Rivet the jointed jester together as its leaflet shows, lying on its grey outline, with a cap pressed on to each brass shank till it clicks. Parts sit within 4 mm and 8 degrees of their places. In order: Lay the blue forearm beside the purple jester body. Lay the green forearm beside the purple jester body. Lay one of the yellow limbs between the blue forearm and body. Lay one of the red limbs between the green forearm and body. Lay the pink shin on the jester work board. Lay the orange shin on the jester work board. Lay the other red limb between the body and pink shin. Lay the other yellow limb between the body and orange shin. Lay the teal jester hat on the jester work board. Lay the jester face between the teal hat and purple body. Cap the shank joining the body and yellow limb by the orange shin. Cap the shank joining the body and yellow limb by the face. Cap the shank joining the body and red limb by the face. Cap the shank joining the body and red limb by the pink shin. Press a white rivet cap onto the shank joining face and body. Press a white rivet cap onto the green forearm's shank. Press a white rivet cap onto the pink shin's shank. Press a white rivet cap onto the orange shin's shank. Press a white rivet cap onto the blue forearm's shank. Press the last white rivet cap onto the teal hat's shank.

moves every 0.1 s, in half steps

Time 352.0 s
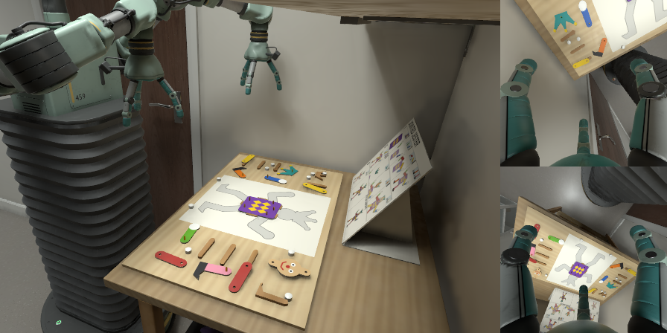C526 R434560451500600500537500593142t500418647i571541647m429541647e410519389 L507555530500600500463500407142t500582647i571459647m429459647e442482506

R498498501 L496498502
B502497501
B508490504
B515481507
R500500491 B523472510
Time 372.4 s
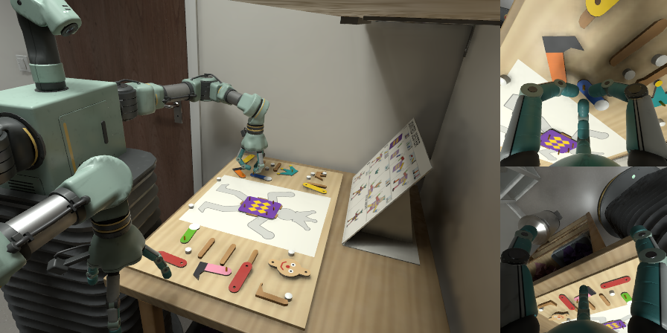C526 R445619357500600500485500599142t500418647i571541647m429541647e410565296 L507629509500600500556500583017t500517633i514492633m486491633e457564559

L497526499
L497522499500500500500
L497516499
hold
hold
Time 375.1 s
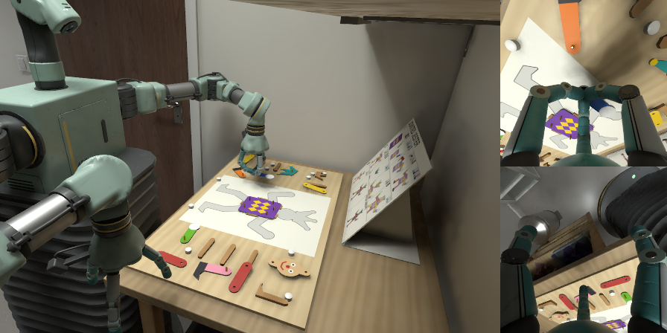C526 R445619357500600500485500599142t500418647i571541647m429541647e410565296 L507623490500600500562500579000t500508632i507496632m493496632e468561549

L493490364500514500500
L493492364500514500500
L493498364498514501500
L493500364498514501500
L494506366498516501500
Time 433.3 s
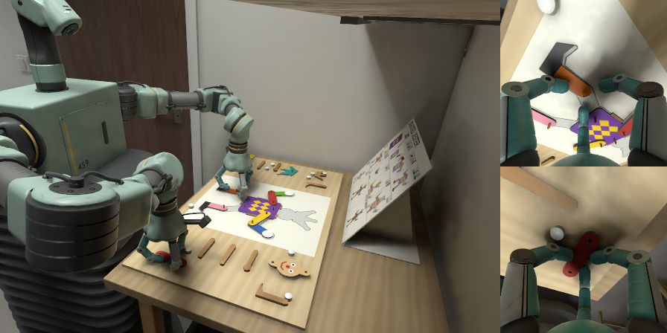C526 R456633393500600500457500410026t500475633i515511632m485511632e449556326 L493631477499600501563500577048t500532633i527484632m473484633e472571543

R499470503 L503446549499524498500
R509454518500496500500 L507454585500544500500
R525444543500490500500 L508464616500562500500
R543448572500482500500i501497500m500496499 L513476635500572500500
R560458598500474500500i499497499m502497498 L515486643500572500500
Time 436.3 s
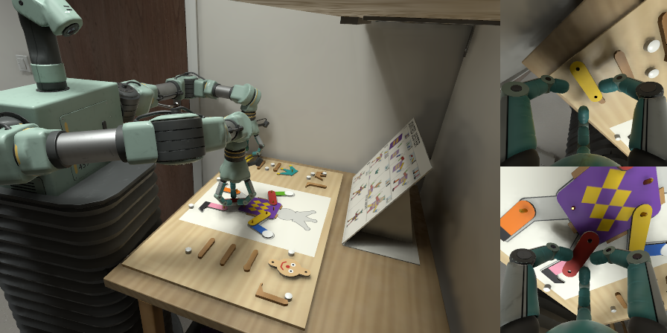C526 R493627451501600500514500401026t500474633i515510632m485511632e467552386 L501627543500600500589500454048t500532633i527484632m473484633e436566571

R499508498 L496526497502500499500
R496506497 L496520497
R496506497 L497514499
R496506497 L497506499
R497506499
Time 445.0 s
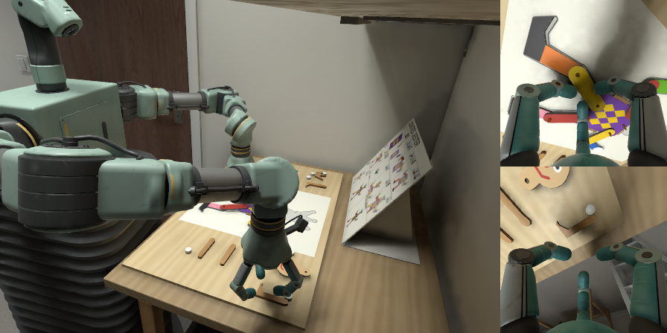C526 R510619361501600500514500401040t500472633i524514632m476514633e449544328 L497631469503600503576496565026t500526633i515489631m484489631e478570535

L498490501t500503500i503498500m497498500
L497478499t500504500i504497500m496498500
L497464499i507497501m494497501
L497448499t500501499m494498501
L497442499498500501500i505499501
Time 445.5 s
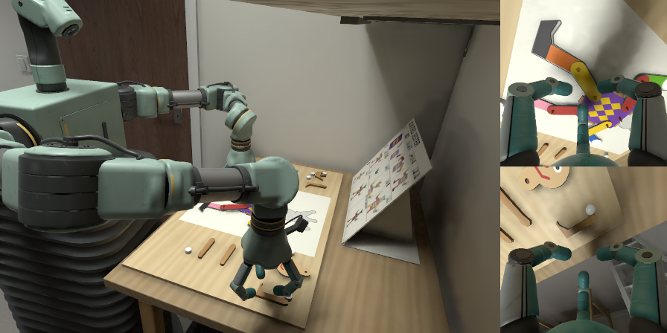C526 R511619361501600500514500401040t500472633i524514632m476514633e449544328 L497625469503600503576496565039t500529633i523486632m478486632e478567536

L497448499495500504500t500499500
L500462500494502505500
L500478500
L500488500496500502500
hold
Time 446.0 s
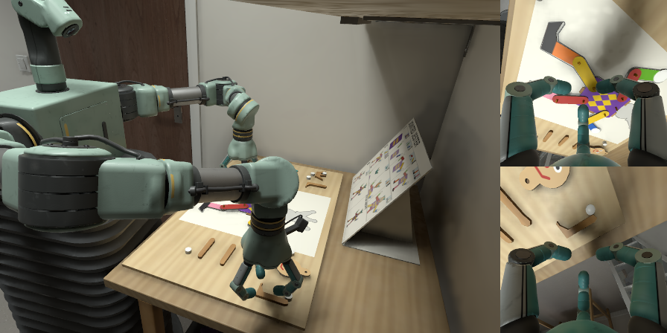C526 R510618361501600500514500401040t500472633i524514632m476514633e449544328 L497619469500600500576500565040t500529633i524486632m476485632e477562537

hold
hold
B500501501
L497498499 B500506511
B499515528
B498522543
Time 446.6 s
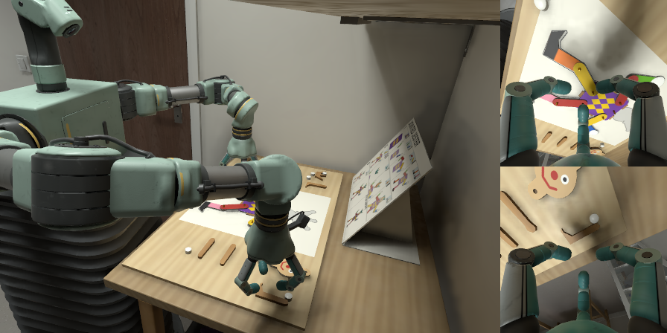C526 R513619367501600501517501401040t500472633i524514632m476514633e453544333 L496619475500600500573499568040t500529633i524486632m476485632e474562543

B498524546
B499520537
R496498497500502500500 B500511519
R496500486 L496494486
hold
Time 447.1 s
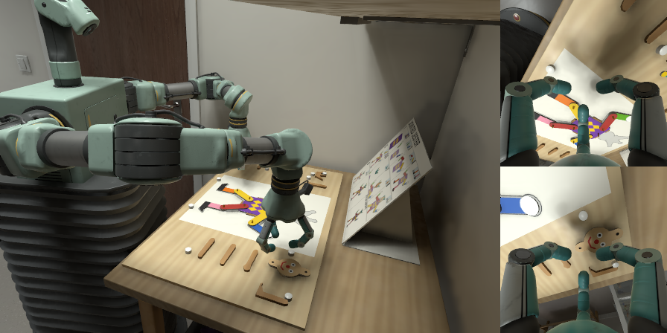C526 R521618392500600500527499404040t500472633i524514632m476514633e464544349 L493619498500600499566501575040t500529633i524486632m476485632e464562560

hold
hold
hold
hold
hold
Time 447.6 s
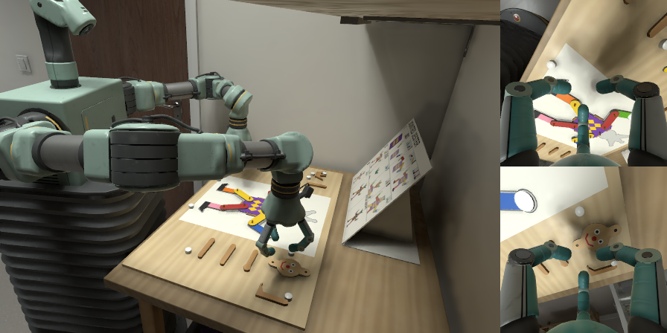C526 R521618391500600500527500404040t500472633i524514632m476514633e465544349 L493619496500600500566500575040t500529633i524486632m476485632e463562560

hold
hold
hold
hold
hold
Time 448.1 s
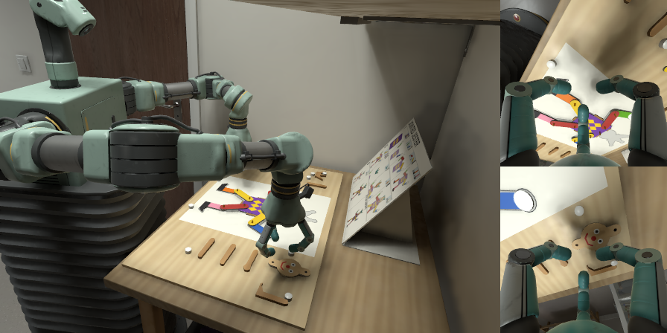C526 R521618390500600500527500404040t500472633i524514632m476514633e464544349 L493619496500600500566500575040t500529633i524486632m476485632e463562560

L512498506500492500500t500491500i494504501m506504501
L527498511500484500500t500498499i499501500m501501500
L551500520500470500500t500494497i493504496m507505496
L569500529500458500500t500497500i495503500m504503500
L591502539500438500500t500497501i497502501m503502501
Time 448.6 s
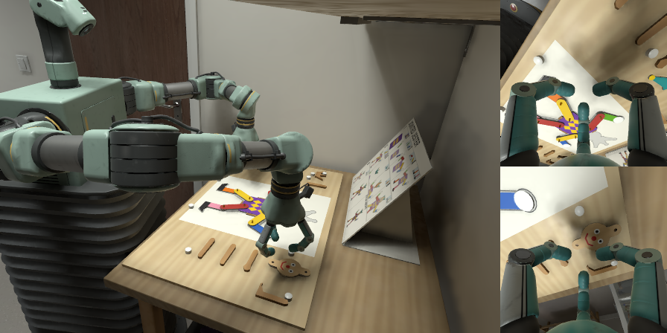C526 R521618390500600500527500404040t500472633i524514632m476514633e464544349 L500620499500600500554500584027t500522631i519489631m482489631e464562560

L606502545500422500500t500498501i498501502m502501502
L615502547500408500500t500497500i497502500m503502500
L619502550502402499500t500496500m503502500
L616502549501398497500t500496498i494504497m506503497
L611504547501398497500t500498500i499500500m501500500
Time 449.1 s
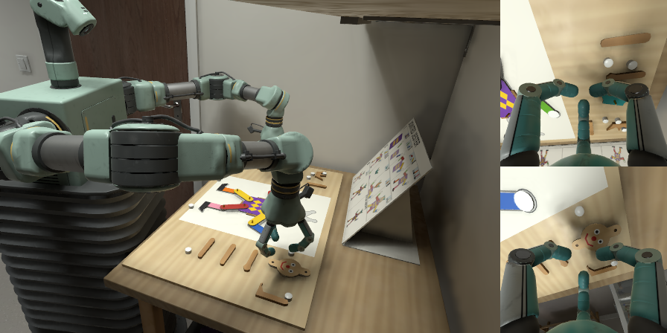C526 R521619390500600500527500404040t500472633i524514632m476514633e464544349 L525621509499600500490500600017t500517632i514492632m486492632e469561553

L597506540501402497500t500497498i495502497m505503497
L581510535502408499500t500500501i502499502m498499502
L560514525501420497500t500501501
L542516518501432497500
L525518510501450497500
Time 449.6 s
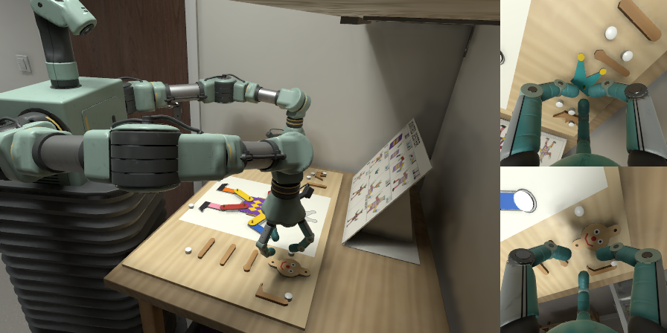C526 R521619390500600500527500404040t500472633i524514632m476514633e464544349 L543624517499600500431500572017t500517632i514492633m486492633e476561542

L513516505499464498500
L505510502500480500500
L500504500
hold
hold
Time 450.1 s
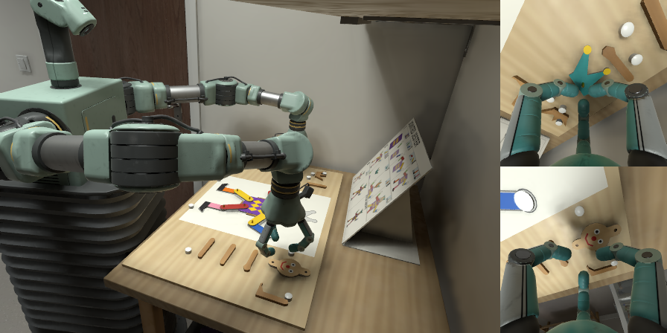C526 R521618390500600500527500404040t500472633i524514632m476514633e464544349 L545627518499600500420500560018t500517633i515492633m485491633e477562539

hold
hold
hold
L495496498
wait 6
L496506497
L498516496501500497500
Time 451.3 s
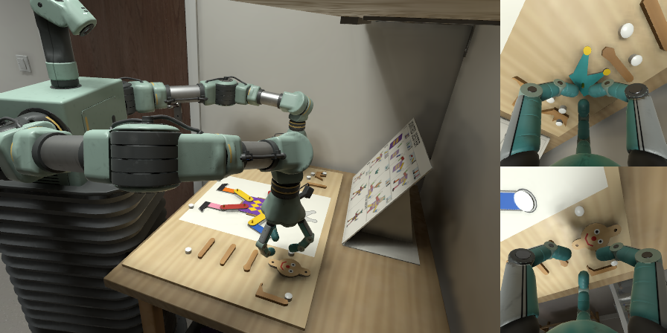C526 R521618390500600500527500404040t500472633i524514632m476514633e464544349 L545627518500600500420500560018t500517633i515492633m485491633e477563540

L498526496
L497526499
L497520499500500500500
L497514499
hold
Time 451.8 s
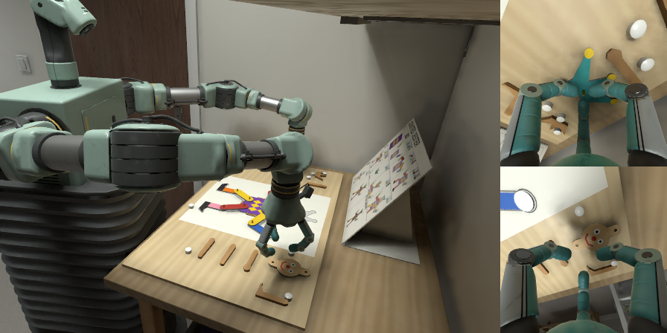C526 R521618390500600500527500404040t500472633i524514632m476514633e464544349 L545632517500600500420500560018t500517633i515492633m485491633e477566539

hold
hold
Rt500496501i504502501m496502501 Lt500496500i496502500m504502500
Rt500493505i509505508m491505508 Lt500495500i495502500m505503500
Rt500491507 Lt500495500i495503500
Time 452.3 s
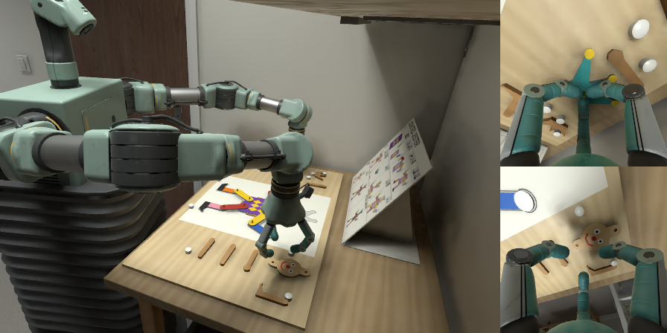C526 R521618390500600500527500404052t500467636i530517637m470517637e464544349 L545633517500600500420500560010t500513633i511493633m489493633e477566539

Rt500494505 Lt500496500i495503500m505503500
Lt500496500i495503500m505503500
Rt500498501 Lt500495500i495503499m505503499
Rt500499500 Lt500499500i499501499m503502499
Rt500500499 L496498500t500498498i496502496m504502496
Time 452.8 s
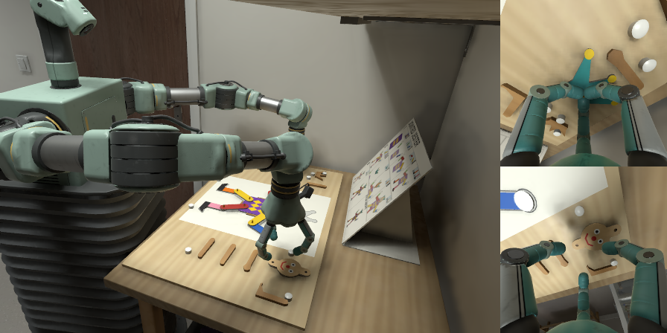C526 R521618390500600500527500404061t500462640i533519640m466519640e464544349 L545633517500600500420500560002t500510633i508496634m493496634e477566539

Rt500501500 Lt500496496i493504494m507504494
Rt500500501 Lt500494495i490505492m509505492
R497498499500502500500t500499501 Li491505493
R502496499500510500500 L497494499m508504494
R507494497500522500500 L497490499
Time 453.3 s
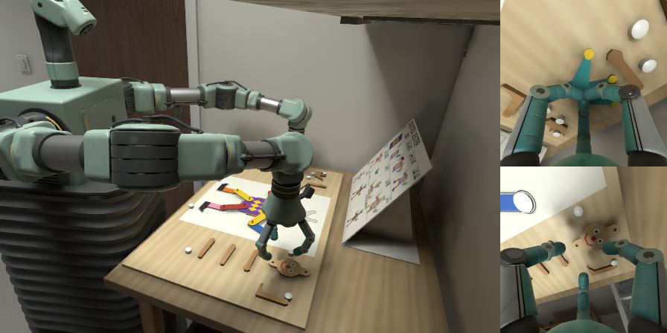C526 R521618390500600500523500403061t500462640i533519640m466519640e465544349 L545633517500600500420500560000t500509632i507496632m493496632e477566539

R514494496500538500500 L497476495
R519496493500550500500 L497464488500504500500
R519498493500562500500 L494456469500522500500
R519502493500566500500 L493456448500548500500
R515512495500564500500 L492462422500576500500
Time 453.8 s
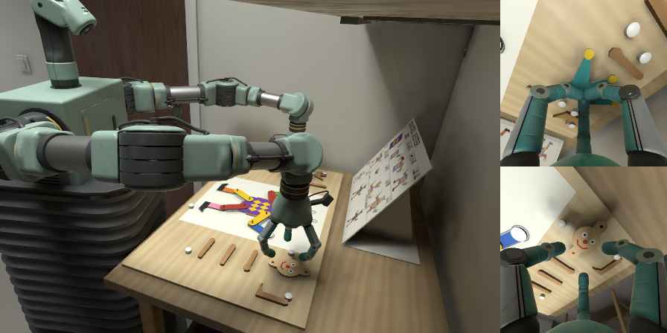C526 R526618389500600500482500402061t500462640i533519640m466519640e466546352 L545626512500600500431500573000t500509632i507496632m493496632e478563538

R512524497500556500500 L491470407502596499500
R507532497500540500500 L491480396502606499500
R503530496502526499500 L490486390500610500500
R499520498 L489490383500612500500e528508423
L488492377500612500500
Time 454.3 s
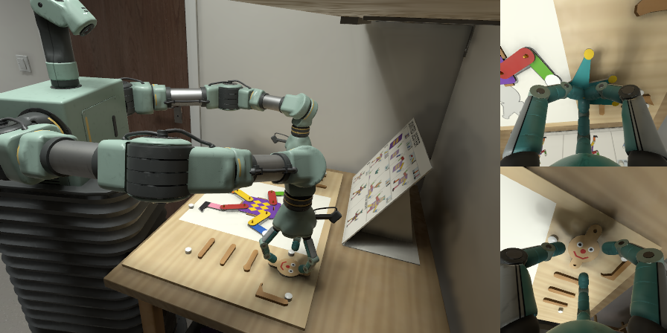C526 R528625389500600501459501409061t500462640i533519640m466519640e467550353 L543622488500600500505500600000t500509632i507496632m493496632e482564527

L489494375500612500500
L490498376500612500500
L489502383500612500500
L490504390499612498500
L490504400499610498500
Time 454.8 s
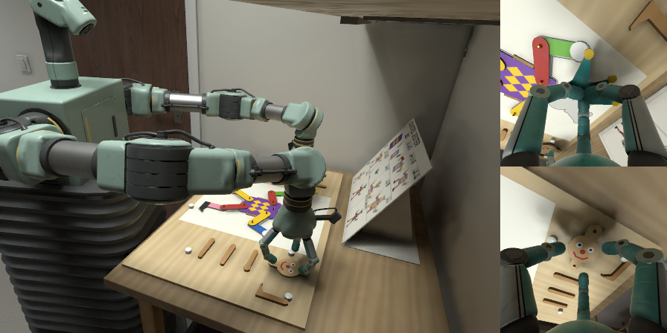C526 R528625389500600501459501409061t500462640i533519640m466519640e467550353 L542623462500600500579500562000t500509632i507496632m493496632e486567508

L490508409499610498500
L492510422502610499500
L492516431502606499500
L492518446499594498500
L493518461499580498500
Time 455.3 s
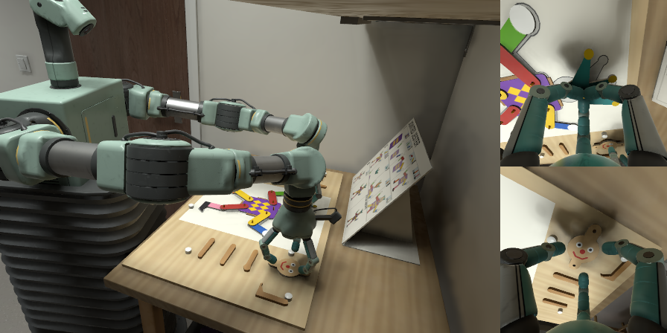C526 R527625389500600501459501409061t500462640i533519640m466519640e467550353 L541626446500600500599500489000t500509632i507496632m493496632e486571491

L493518477499560498500
L494518487499544498500
L496512495
L496506500500510500500
L496498502
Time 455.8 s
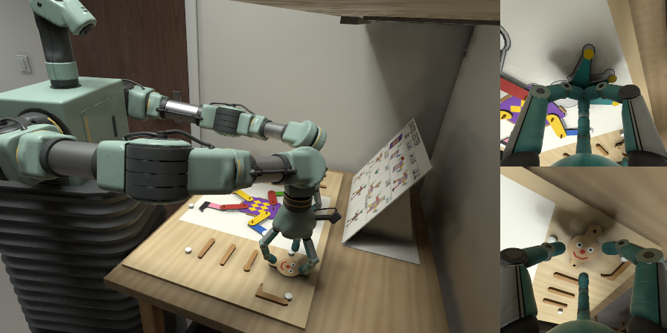C526 R527625389500600501459501409061t500462640i533519640m466519640e467550353 L541630444500600500593500464000t500509632i507496632m493496632e485574488

hold
hold
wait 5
L494498505
hold
hold
